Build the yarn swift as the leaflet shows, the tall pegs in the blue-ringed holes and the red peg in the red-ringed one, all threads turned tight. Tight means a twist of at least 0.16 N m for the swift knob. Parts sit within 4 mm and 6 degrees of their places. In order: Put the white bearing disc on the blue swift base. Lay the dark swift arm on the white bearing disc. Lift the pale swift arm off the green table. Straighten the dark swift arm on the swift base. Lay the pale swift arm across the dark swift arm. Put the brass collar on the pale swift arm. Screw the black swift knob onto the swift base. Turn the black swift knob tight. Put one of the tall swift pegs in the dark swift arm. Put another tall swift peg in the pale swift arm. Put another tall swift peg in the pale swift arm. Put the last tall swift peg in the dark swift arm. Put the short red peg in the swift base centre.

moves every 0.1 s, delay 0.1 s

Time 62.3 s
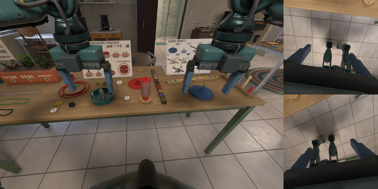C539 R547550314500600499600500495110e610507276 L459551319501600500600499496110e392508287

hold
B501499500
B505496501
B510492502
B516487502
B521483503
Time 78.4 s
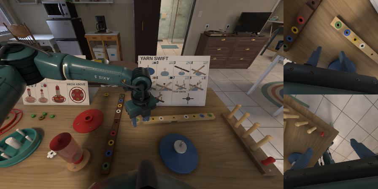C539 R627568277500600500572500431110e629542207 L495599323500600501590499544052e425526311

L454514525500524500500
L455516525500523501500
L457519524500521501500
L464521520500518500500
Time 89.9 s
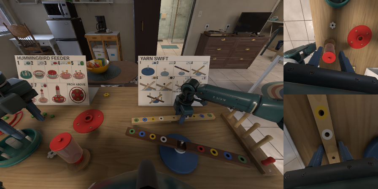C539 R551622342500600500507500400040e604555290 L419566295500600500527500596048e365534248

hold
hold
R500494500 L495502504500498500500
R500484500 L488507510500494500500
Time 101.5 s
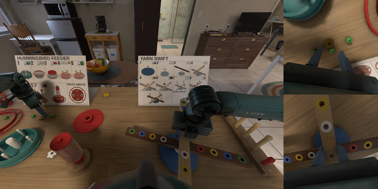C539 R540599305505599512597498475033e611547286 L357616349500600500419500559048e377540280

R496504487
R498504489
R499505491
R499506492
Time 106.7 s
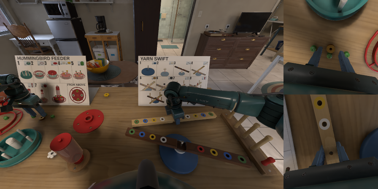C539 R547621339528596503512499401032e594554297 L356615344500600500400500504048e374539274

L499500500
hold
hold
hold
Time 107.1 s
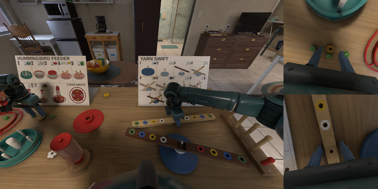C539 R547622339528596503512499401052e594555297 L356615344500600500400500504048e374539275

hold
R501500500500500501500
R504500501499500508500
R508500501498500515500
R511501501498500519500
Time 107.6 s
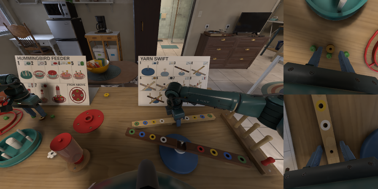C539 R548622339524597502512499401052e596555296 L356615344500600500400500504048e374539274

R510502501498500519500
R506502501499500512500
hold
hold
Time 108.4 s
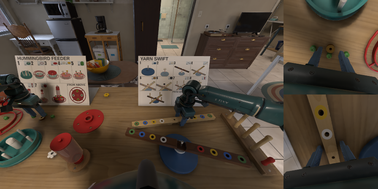C539 R551622339500600500512500401052e605556289 L356616344500600500400500504048e374540275

L500513500500499500500
L500508500
hold
hold
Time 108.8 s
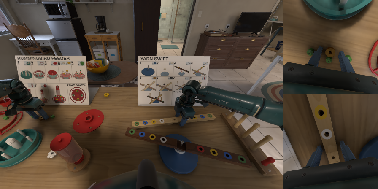C539 R551622339500600500512500401052e605556289 L356621344500600500400500504048e375542276

hold
R500500500500500500460 L500499500500500500460
R500500500500500500460 L500500500500500500460
R500500500500500500460 L500500500500500500460
R500500500500500500460 L500500500500500500462
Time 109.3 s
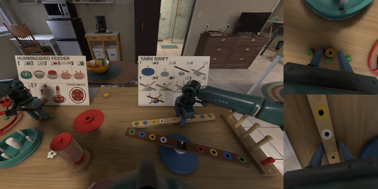C539 R551622339500600500512500401040e605556289 L356621344500600500400500504038e374542276

hold
hold
R500494500 L500494500
R500484499 L500483500
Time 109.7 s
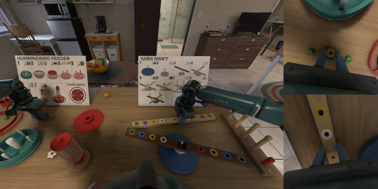C539 R551622339500600500512500401031e605556289 L356621344500600500400500504025e374542276

R500471498 L507473499
R499460497 L520466497
R498454493 L532466495
R497452487 L540471493499501501500
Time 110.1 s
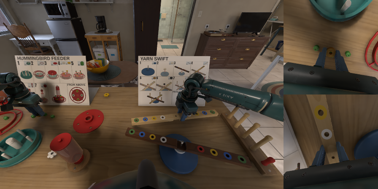C539 R551611339500600500512500401031e607552288 L360611344500600500400500504025e372538272

R495456480 L545477492e497490492
R492462475 L548481492e498492494
R492471474 L549483492e499494496
R493480478499500500500 L549484492e501494501
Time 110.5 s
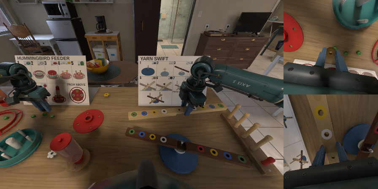C539 R549593331500600501512501401031e609545287 L379601341499600500400499504025e370534268

R496490485 L550483492e503492505
R498496494 L549483492
L548484493
L546484493
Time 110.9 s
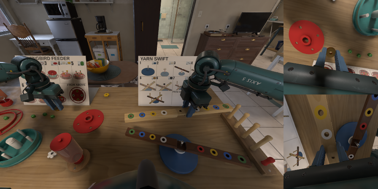C539 R547587325500600500512500401031e610543287 L399594338499600500400499504025e371531269

R500500500 L539487493
L530490495500500500500
L518494497
L507497499
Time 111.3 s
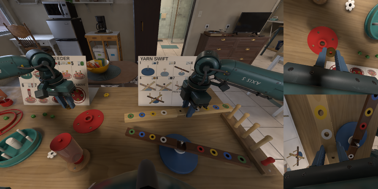C539 R547587325500600500512500401031e610543287 L416588336499600500400499504025e374528274

hold
hold
B496501500
B484504501
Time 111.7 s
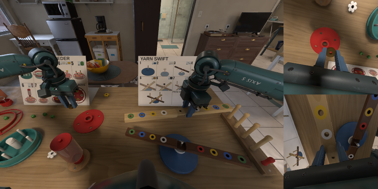C539 R547587325500600500512500401031e610543287 L418587335500600500400500504025e375528275

B468507503
B458509504
B459509504
B470507503
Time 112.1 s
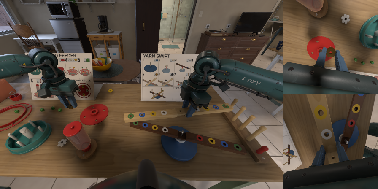C539 R547587325500600500512500401031e611543289 L418587336500600500400500504025e376528278

B486504502
hold
L501501502
hold
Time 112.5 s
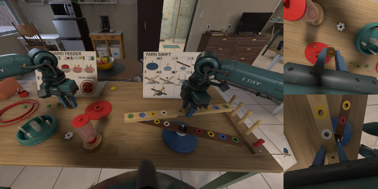C539 R547587325500600500512500401031e610543286 L418587335500600500400500504025e375528274

hold
hold
hold
R500500500500492500500
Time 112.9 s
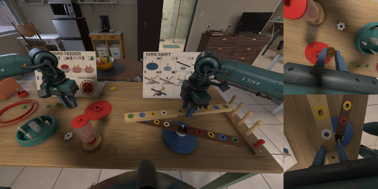C539 R547587325500600500512500401031e610543287 L418587335500600500400500504025e375528275

R500500499500483500500
R500500499500478500500
R500500500500476500500
R500500500500476500500
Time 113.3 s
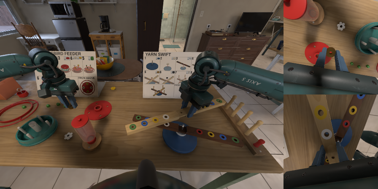C539 R547588324500600500536500407031e610543286 L418587335500600500400500504025e375528275

R500500500500476500500
R500500499500476500500
R500500499500476500500
R500501500500476500500
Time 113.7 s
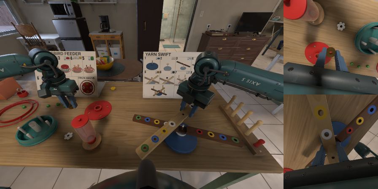C539 R547588324500600500567500426031e610543286 L418587335500600500400500504025e375528275

R500502500500476500500
R500505500500476500500
R500508499500476500500
R500513499500481500500
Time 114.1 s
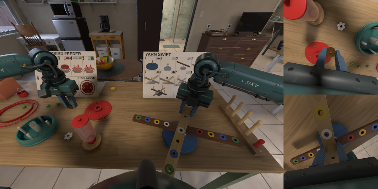C539 R547590324500600499589500454031e610544286 L418587335500600500400500504025e375528275

R499515500500487500500
R499511500500493500500
hold
hold
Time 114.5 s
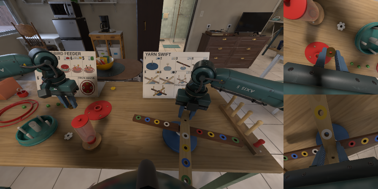C539 R546595324500600500596500471031e610546286 L418587335500600500400500504025e375528275

R500499500500500500500
R500500500
R501506500500499500500
R501511500
R501512500
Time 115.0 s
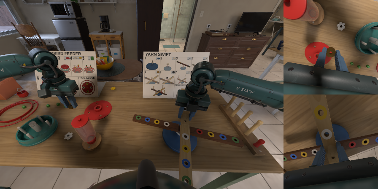C539 R547596324500600500596500471031e611547286 L418587335500600500400500504025e375528275

R500509500
R500508500
R500508500
R500509499
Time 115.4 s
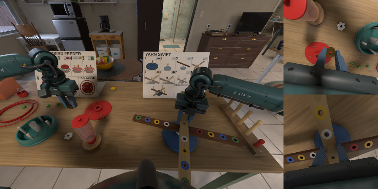C539 R547601324500600500596500471031e611549285 L418587335500600500400500504025e375528275

R500511499
R500511500e500500500
R500511500e500500500
R500508500
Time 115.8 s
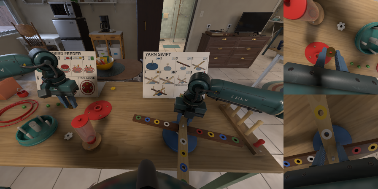C539 R547605324500600500596500471031e611550285 L418587335500600500400500504025e375528275

R500505500
R500502500
hold
hold
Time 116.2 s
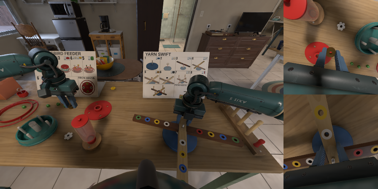C539 R547607324500600500596500471031e611551285 L418587335500600500400500504025e375528275

hold
R500500500500500500517
hold
hold
hold
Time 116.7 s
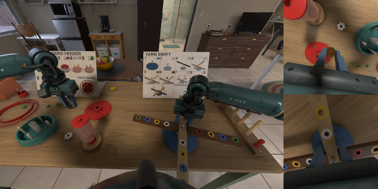C539 R547607324500600500596500471046e611551285 L418587335500600500400500504025e375528275

hold
hold
R500493500 L507500500
R500481500 L518500501
R503468498 L533500501
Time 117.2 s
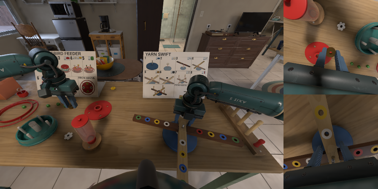C539 R547607324500600500596500471048e611550285 L419587335500600500400500504025e375528275

R508458495500501500500 L546501502
R519461489500503500500 L553501502
R534474480499505500500 L556500501e530490532
R545489473499507500500 L557500500e533489531
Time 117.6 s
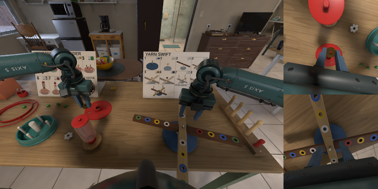C539 R551591322500600500595500470048e614544282 L437588336499600500400499504025e383526285

R550497471500508500500 L557500500
R549502471500508500500 L556500499500500500500
R549504472499508499500 L556501497
R549504472499508499500 L556500496
